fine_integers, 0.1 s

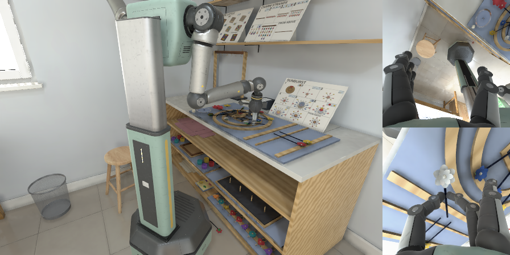R 350 -400 878, 15 6 -99, 94 31 17, 0, tips 0 -11 145, 23 83 144, 0 7 147, -23 79 145. L 410 331 1315, 0 0 -100, 0 -100 0, 126, tips 0 76 145, 23 -74 147, 0 -74 147, -23 -74 147. Base. Camera -782 -694 1308, 77 50 -38, 54 -84 -2
34971,-39952,87770,17806,24714,2186,19,0,-1099,14457,2303,8330,14351,0,690,14668,-2303,7866,14461,41038,33055,131451,31412,14,-32,12610,0,7573,14487,2303,-7403,14656,0,-7403,14656,-2303,-7404,14656,0,0,0

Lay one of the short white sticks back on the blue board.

32746,-43607,87589,21758,21022,1698,0,0,-449,14181,2303,8807,14014,0,-219,14212,-2303,7913,14445,41033,33044,131452,31426,13,-41,12610,0,7574,14486,2303,-7403,14656,0,-7403,14656,-2303,-7404,14656,3,-2,1
